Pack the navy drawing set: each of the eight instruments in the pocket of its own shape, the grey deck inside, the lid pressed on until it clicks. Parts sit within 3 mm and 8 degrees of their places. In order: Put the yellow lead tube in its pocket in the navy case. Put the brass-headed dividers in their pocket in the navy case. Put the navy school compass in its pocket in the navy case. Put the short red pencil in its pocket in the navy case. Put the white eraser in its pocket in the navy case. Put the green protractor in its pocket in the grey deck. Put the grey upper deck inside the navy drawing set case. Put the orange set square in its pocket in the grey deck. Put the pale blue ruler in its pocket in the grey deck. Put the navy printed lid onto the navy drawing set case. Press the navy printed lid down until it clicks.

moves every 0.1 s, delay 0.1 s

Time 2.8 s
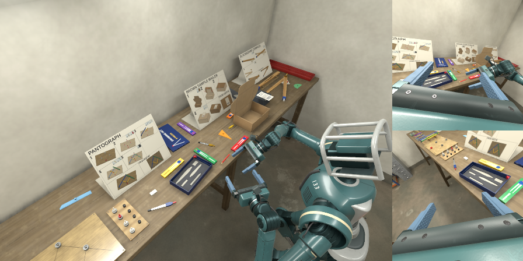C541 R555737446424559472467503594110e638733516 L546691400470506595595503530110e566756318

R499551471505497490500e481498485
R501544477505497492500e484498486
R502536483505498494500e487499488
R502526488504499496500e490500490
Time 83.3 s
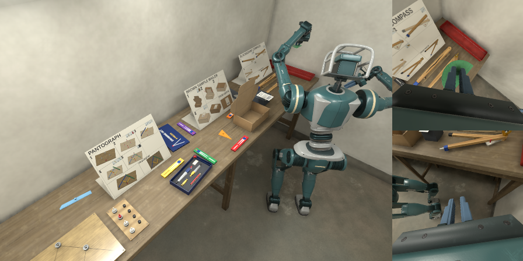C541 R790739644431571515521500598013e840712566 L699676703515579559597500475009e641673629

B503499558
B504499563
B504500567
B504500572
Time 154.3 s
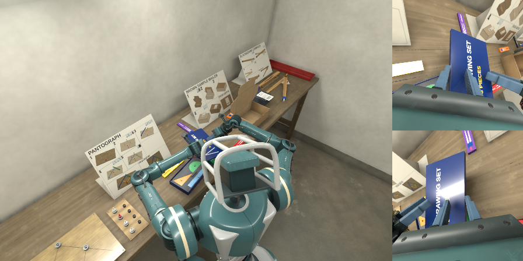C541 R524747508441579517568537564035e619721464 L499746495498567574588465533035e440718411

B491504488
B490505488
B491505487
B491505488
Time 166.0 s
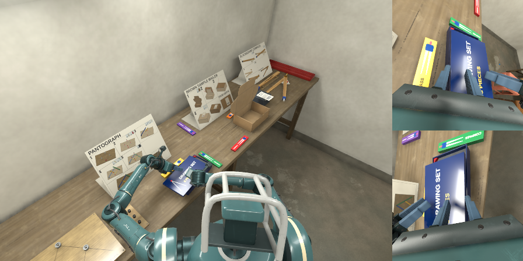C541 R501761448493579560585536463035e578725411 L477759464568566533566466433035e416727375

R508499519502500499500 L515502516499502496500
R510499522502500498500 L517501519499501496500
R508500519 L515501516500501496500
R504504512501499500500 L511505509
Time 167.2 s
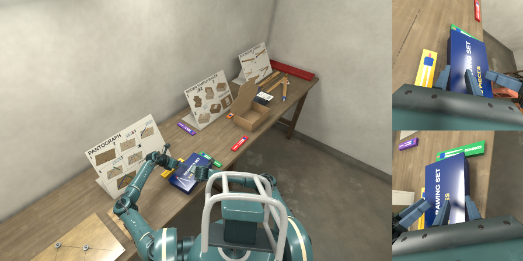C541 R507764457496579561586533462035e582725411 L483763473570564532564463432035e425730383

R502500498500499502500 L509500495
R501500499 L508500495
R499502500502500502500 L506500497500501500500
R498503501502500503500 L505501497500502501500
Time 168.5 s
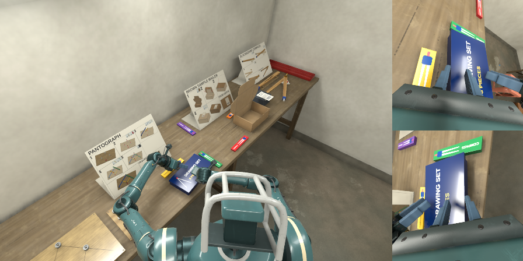C541 R508766456493579561585537463034e585727411 L484765473569565531564465432034e425730383

R499485501 L499484500
R492489506 L506488495
R487496510 L511494491
R486500510 L513498490
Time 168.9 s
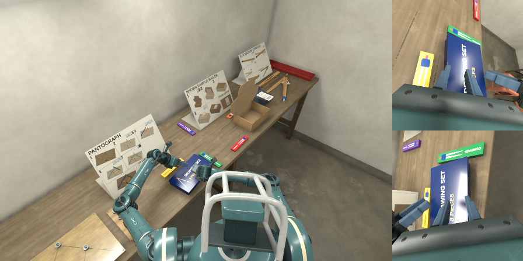C541 R507762457493579561585537463034e585724411 L485759472569566531564465432034e425727384

R489500507 L510500492
R495500504 L505501495
L502500498
R500500500
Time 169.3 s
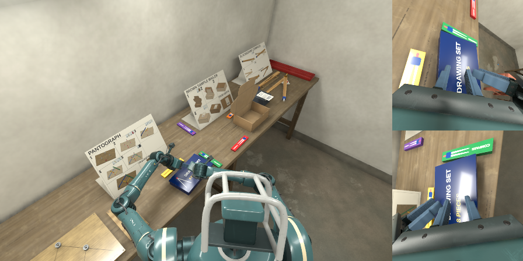C541 R503762460493579561585537463034e580724411 L489759469569566531564465432034e424727383

hold
L500500500
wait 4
L500500501
hold
hold
hold
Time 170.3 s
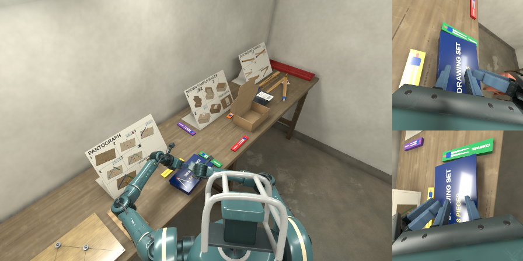C541 R503762460492579561585537463034e580724411 L489759469569566531564465432034e424727383

R500503500500500501500 L500504501499500501500
R500507501499500502500 L500508501
R500508501 L500508501
R500506500 L500506500
R499505499 L500504500
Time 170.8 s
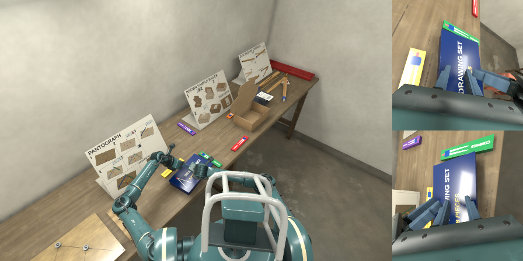C541 R503764460491579561585538463034e581725411 L489762470568567530564465432034e425728383

R499506499 L500505500
R499508500 L500507500
R499509500 L500508500
R499509500
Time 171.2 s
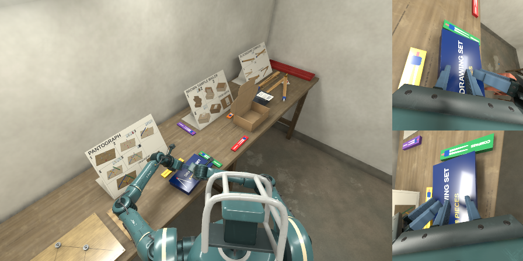C541 R503764460491578561585538463034e580726411 L489762470568566530564465432034e425729383

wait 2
R500507500
R500502499 L501501500
R500497499 L501496500
R500493499 L500491500
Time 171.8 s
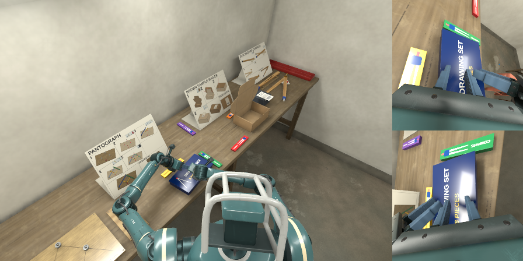C541 R503764460491578561585538463034e580726411 L489763470568566531564465432034e425729383

R500490499 L500489500
R500492500 L500493500
hold
hold
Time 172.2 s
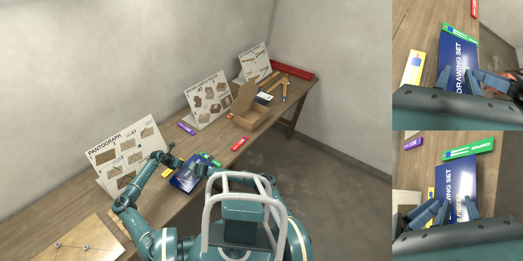C541 R503761460491579561585538463034e581724411 L489759470568567530564465432034e424727383

hold
hold
L500500500
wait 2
R504488495500500500536 L497490500500500500536
R510477487 L493480499
R514471475 L490472490
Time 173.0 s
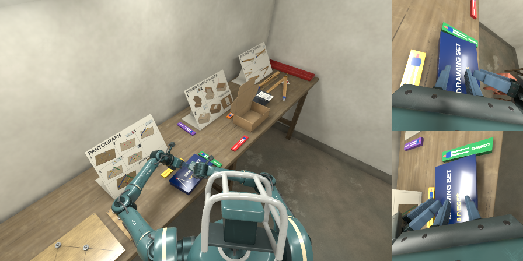C541 R503761459491579561585538463034e581723411 L489759470568567530564464432034e424726383

R516472464 L488470479
R517471458e516486503 L487468473
R517473458e514476503 L489471473e479486481
R514479466e510472502 L492478479
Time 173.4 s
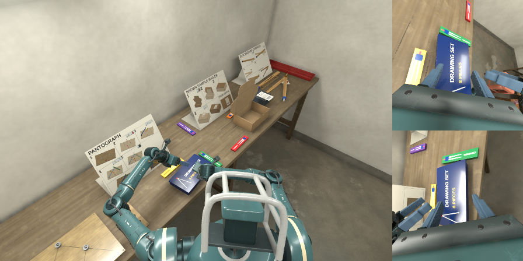C541 R510747445491579561585539463070e588719412 L484745463568567530565465432070e417722378

R510485476e507474502 L495485485
R505494487e504484501 L498493492
Re500496500
R500499500
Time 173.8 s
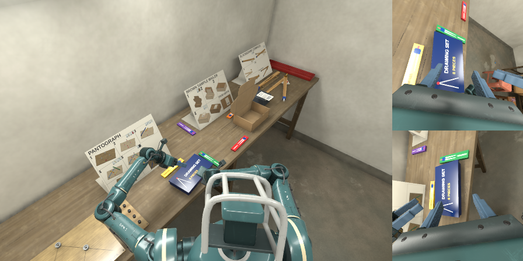C541 R514740434491579561585538463070e592709413 L481738456568567530564465432070e412719373

R500500500
hold
hold
hold
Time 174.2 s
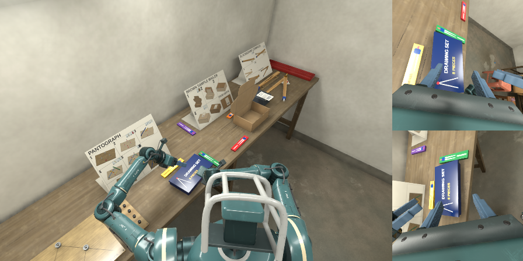C541 R514740434491579561585538463070e592709413 L481738456568566530564465432070e412718373

hold
hold
hold
hold
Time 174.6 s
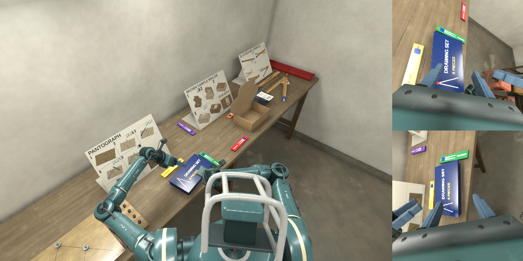C541 R514740434491579561585538463070e592709413 L481738456568566530564465432070e412718373

hold
hold
hold
hold
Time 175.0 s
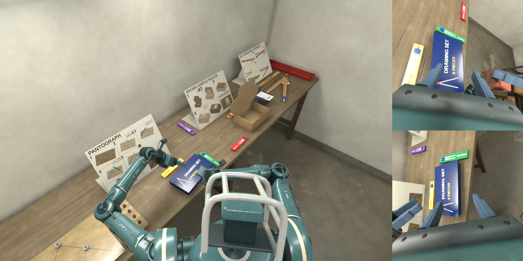C541 R514740434491579561585538463070e592709413 L481738456568566530564465432070e412718373

done
